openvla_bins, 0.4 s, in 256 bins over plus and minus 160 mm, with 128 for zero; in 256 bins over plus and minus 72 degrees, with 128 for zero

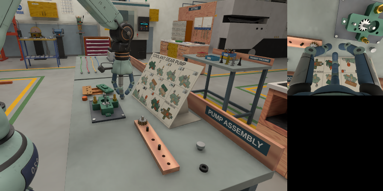R -94 -14 747, -4 92 39, 3 -39 92, 21, tips 0 -18 147, 17 10 146, -16 9 147. Base. Camera 409, 2 -92 -38

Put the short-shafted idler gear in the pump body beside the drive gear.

183 156 95 128 120 125 39 128 128 128 128 128 128 128 128 128 128 128 128
